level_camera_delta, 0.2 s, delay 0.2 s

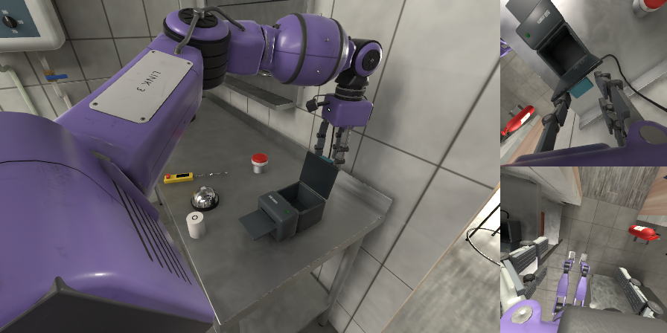R 405 164 173, 0 100 0, 53 0 -85, 128. L 225 316 514, -2 100 -1, -8 1 100, 53. Camera 490, 0 56 83, 100 0 0

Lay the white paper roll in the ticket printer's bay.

R500500500 L502493502500500500500
